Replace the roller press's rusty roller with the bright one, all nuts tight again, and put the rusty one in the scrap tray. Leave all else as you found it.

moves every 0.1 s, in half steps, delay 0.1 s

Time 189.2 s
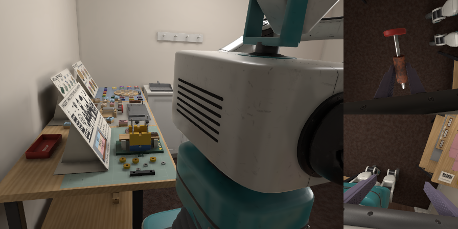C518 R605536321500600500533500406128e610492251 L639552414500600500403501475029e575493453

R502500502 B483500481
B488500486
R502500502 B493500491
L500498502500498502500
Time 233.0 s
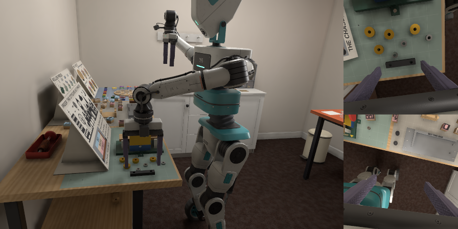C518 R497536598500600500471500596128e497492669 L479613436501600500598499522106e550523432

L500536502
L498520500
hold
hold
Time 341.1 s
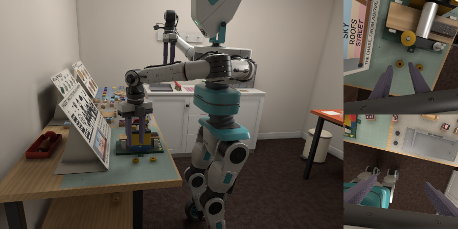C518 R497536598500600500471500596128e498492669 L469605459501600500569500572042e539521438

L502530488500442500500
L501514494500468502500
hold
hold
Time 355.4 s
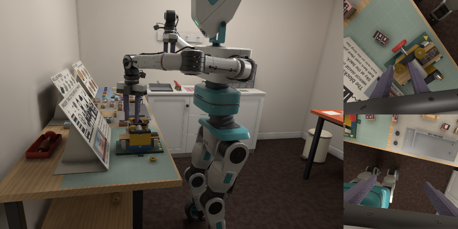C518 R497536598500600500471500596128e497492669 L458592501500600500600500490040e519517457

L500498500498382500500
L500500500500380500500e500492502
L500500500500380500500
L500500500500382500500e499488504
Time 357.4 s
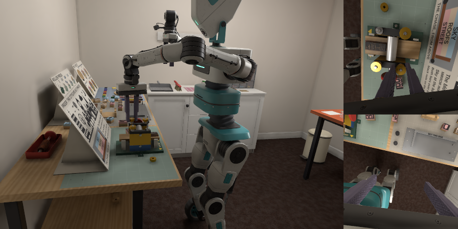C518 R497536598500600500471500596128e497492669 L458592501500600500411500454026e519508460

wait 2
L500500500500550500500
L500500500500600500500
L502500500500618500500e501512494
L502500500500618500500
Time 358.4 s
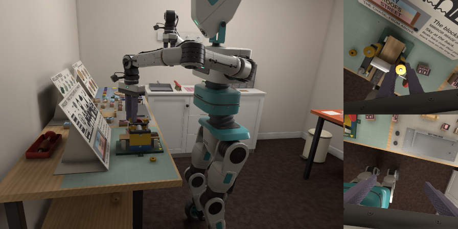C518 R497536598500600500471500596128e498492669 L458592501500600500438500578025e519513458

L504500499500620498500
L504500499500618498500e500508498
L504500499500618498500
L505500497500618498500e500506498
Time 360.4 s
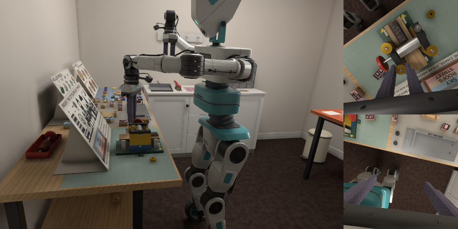C518 R497536598500600500471500596128e497492669 L458592501500600500479500402025e519521457

hold
L500500500500490500500e497492504
L500500500500450500500e497492504
L500498502500406500500
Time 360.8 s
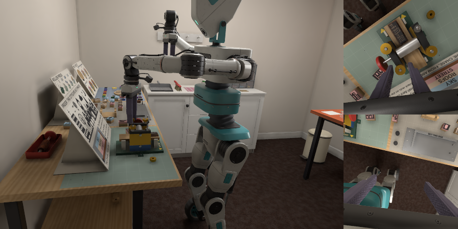C518 R497536598500600500471500596128e497492669 L458593501500600500487500401040e519520457

L500500500500386500500e500490502
L500500500498382500500
L500500500498382500500
L500500500500382500500
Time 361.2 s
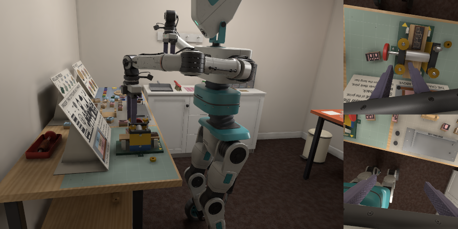C518 R497536598500600500471500596128e497492669 L458592501500600499566499425040e519519457

L500500500500382500500e502490500
L500500500500380500500
L500500502500380500500
L502500500500382500500e500494500
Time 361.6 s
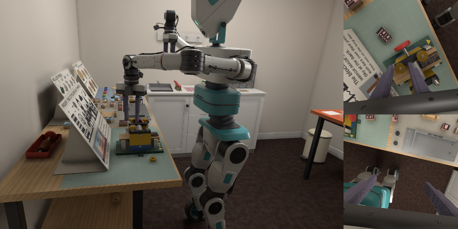C518 R497536598500600500471500596128e498492669 L458592501500600500600500494040e519518457

L500500498498382500500
L500500500498382500500e499488504
L500500502500382500500
L500498500500382502500e502488500
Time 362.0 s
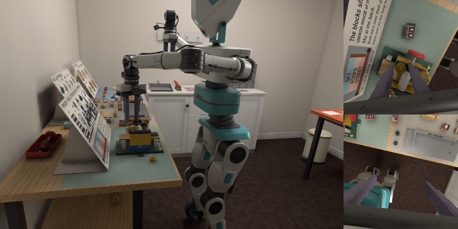C518 R497536598500600500471500596128e497492669 L458592501501600499558500581040e519516458

L500500498500382500500
L500500500500382500500e499490504
L500502500500382500500
L500500500500382500500e502488502
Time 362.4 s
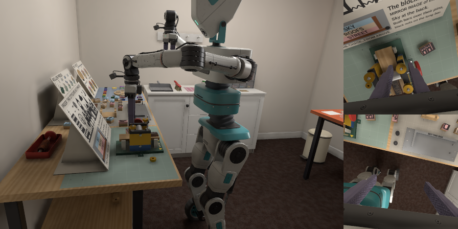C518 R497536598500600500471500596128e497492669 L458592501500600499472501596040e519513458

L500500500500382500500
L500498500500386500460
L500500500500406500500e502488502
L500500500500434500500
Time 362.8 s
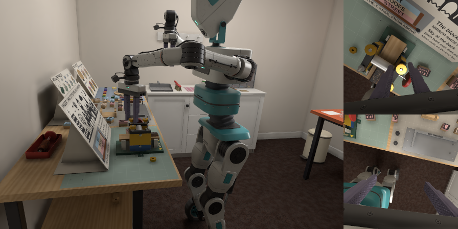C518 R497536598500600500471500596128e497492669 L458592501501600500409501542039e519511459

L500500500500466500500
hold
hold
L502500498500500500500
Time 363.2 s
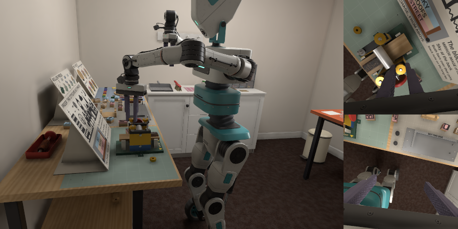C518 R497536598500600500471500596128e497492669 L458592501500600500402500520025e519511459

hold
hold
L502500498500550500500
L502500498500600500500
L502500498500620500500e501508496
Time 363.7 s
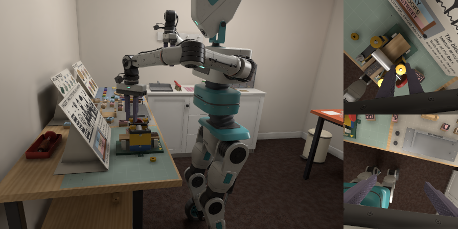C518 R497536598500600500471500596128e497492669 L458593501500600500410500543025e519511459

L502500498500622500500
L502500498500620500500
L502500498500620500500e501510496
L502500498500622500500
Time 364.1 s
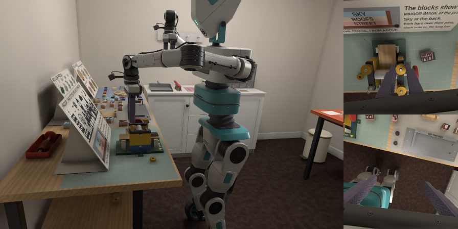C518 R497536598500600500471500596128e497492669 L458593501500600500477500597025e519514458

L502500498500622500500e501510496
L502500498500620500500
L503500496500620500500e503508494
L503500496500622498500
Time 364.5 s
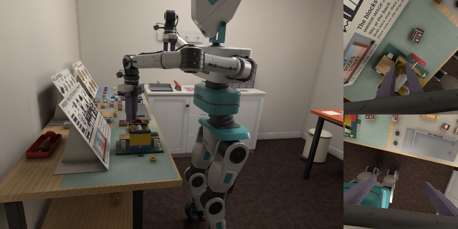C518 R497536598500600500471500596128e497492669 L458593501500600500571500571025e519516458

L503500496500622498500e500508498
L503500496500620498500
L503500496500620498500e500502500
L503500496500622498500
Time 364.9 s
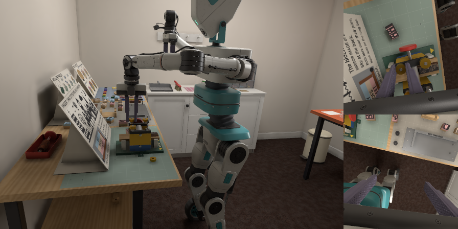C518 R497536598500600500471500596128e498492669 L458593501500600500600500500025e519518457

L503500496500622498500
L503500496500620498500e500508498
L503500496500620500500
L503500496500622500500e500504498
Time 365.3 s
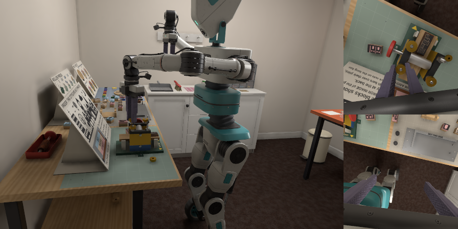C518 R497536598500600500471500596128e497492669 L458593501500600500553500415025e519519457

L503500496500614500515
L500500498500572500500
hold
hold
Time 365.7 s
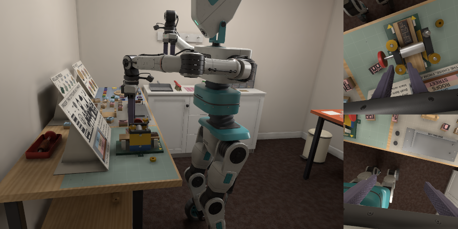C518 R497536598500600500471500596128e497492669 L458593501500600500502500400040e519520457

L502500500500494500500
L500500500500452500500
L500500500500406500500e500490502
L500500500500386500500
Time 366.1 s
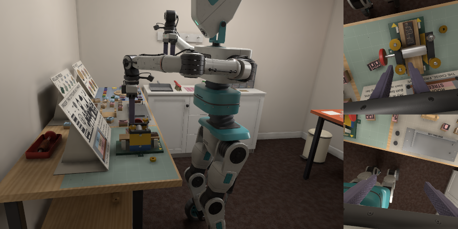C518 R497536598500600500471500596128e497492669 L458593501500600500537500407040e519519457

L500500500500382500500
L500500500500380500500e500492502
L500500500498382500500
L500498500500382500500
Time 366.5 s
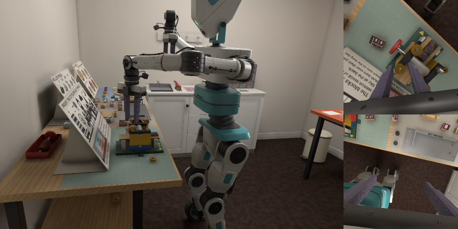C518 R497536598500600500471500596128e498492669 L458593501500600500596500471040e519518457

L500500500500382500500e500490502
L500500500500382500500
L500500500500382500500
L500500500500382500500e500492502
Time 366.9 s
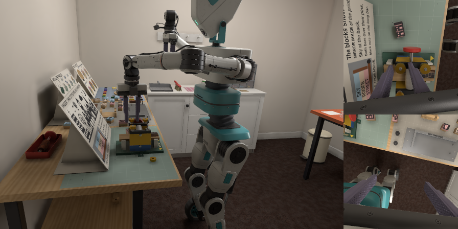C518 R497536598500600500471500596128e497492669 L458593501500600500582500557040e519517457

L500500500500382500500
L500500500500380500500
L500500500500380500500e499488504
L500500500500382500500
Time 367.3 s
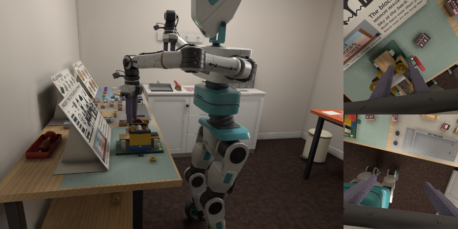C518 R497536598500600500471500596128e497492669 L458593501500600500517500599040e519516458

L500498500500382500500
L500500500500382500500e499490504
L500500500500382500500
L500500500500382500500
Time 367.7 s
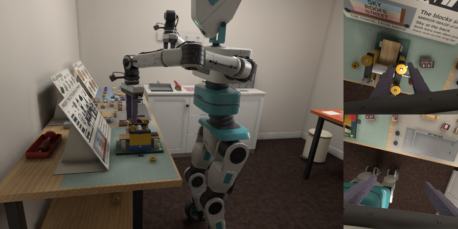C518 R497536598500600500471500596128e497492669 L458593501500600500434500575040e519513458

L500500500500382500500e499484506
L500500500500382500500
L500500500500382500500
L500500500500382500500e501486504
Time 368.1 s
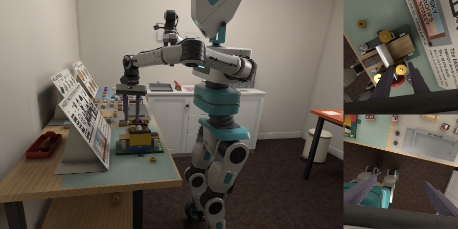C518 R497536598500600500471500596128e497492669 L458593501501600500400500495040e519510459

L500500500500390500460
L500500500500428500500
L500500500500468500500
hold
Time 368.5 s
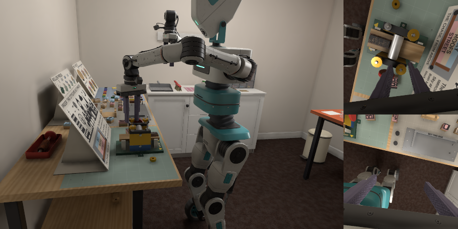C518 R497536598500600500471500596128e497492669 L458593501501600500425501434034e519508460

hold
hold
hold
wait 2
L500500500500550500500
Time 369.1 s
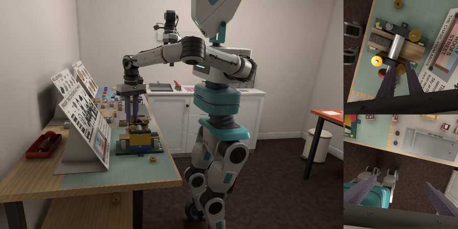C518 R497536598500600500471500596128e497492669 L458593501501600500425500433025e519508460

L500500500500600500500e501508496
L500500500500616500500
L502500500500616500500
L502500500500618500500e501510496
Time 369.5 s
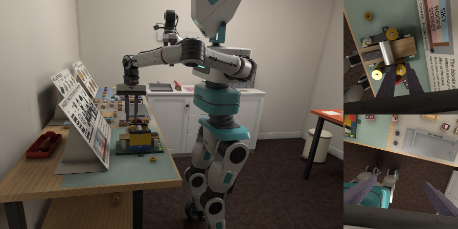C518 R497536598500600500471500596128e497492669 L458593501501600500400500497025e519510460

L502500500500618500500
L504500501500618500500
L504500501500618498500e501510496
L504500501500618498500
